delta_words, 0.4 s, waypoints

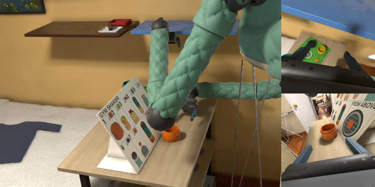R 124 836 1525, -40 29 -87, -91 0 42, 110. L 99 540 1790, 21 64 74, 96 0 -27, 110. Base. Camera 889, -4 41 91, 100 9 0

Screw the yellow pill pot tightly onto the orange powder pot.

R left 56 down 24 near 104 tipaway 0 L right 0 B500500500
